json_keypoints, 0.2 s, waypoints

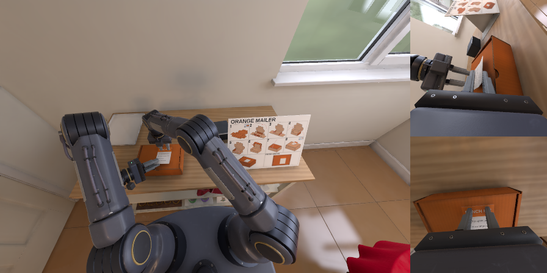R 504 169 90, 0 0 -100, -8 -100 0, 30. L 412 202 98, 51 -83 -23, -38 3 -93, 16. Base. Head -6 51. Camera 48 -7 729, 63 -7 -78, -11 -99 0
{"right": {"points": [503.9, 169.2, 209.6, 506.3, 193.9, 89.6, 502.5, 144.3, 89.6]}, "left": {"points": [351.4, 301.7, 125.6, 405.3, 202.6, 81.0, 419.0, 201.6, 114.5]}, "base": [0.0, 0.0, 0.000], "head": [-0.113, 0.889]}

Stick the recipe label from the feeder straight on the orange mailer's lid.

{"right": {"points": [504.1, 169.1, 204.3, 505.9, 193.7, 84.2, 502.1, 143.9, 84.4]}, "left": {"points": [342.8, 316.1, 125.8, 396.7, 217.0, 81.2, 410.4, 215.9, 114.7]}}
